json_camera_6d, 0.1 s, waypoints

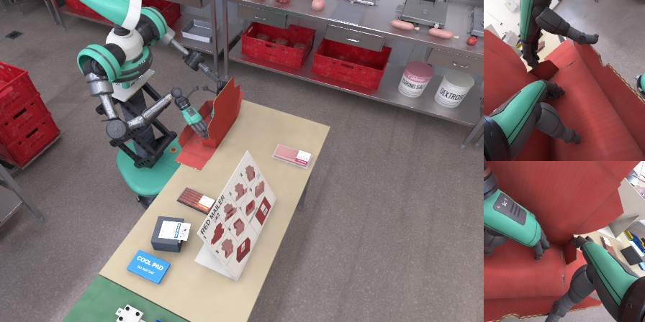R -220 -166 1777, 8 62 78, 69 53 -49, 96, tips 15 -37 106, 21 130 107, 3 131 108, -13 131 104, -31 125 83. L -136 -191 1863, 0 65 76, 31 -72 62, 90, tips 15 7 124, 20 -99 125, 2 -98 124, -13 -100 122, -28 -100 105. Base. Camera 2119, 1 -64 -77
{"right": {"position": [-0.220, -0.166, 1.777], "rotation": [0.723, -0.576, 0.381, 0.686, 0.534, -0.495], "gripper": 0.096, "thumb": [0.015, -0.037, 0.106], "index": [0.021, 0.130, 0.107], "middle": [0.003, 0.131, 0.108], "ring": [-0.013, 0.131, 0.104], "little": [-0.031, 0.125, 0.083]}, "left": {"position": [-0.136, -0.191, 1.863], "rotation": [-0.951, -0.232, 0.206, 0.310, -0.719, 0.622], "gripper": 0.090, "thumb": [0.015, 0.007, 0.124], "index": [0.020, -0.099, 0.125], "middle": [0.002, -0.098, 0.124], "ring": [-0.013, -0.100, 0.122], "little": [-0.028, -0.100, 0.105]}, "base": [0.000, 0.000, 0.000]}

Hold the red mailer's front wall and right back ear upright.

{"right": {"position": [-0.213, -0.162, 1.789], "rotation": [0.785, -0.520, 0.337, 0.615, 0.586, -0.528], "gripper": 0.096, "thumb": [0.015, -0.037, 0.106], "index": [0.021, 0.130, 0.107], "middle": [0.004, 0.115, 0.115], "ring": [-0.013, 0.131, 0.104], "little": [-0.031, 0.125, 0.083]}, "left": {"position": [-0.136, -0.181, 1.882], "rotation": [-0.948, -0.251, 0.196, 0.318, -0.722, 0.614], "gripper": 0.088, "thumb": [0.015, 0.004, 0.125], "index": [0.021, -0.099, 0.125], "middle": [0.004, -0.101, 0.126], "ring": [-0.013, -0.100, 0.122], "little": [-0.028, -0.101, 0.104]}, "base": [0.000, 0.000, 0.000]}
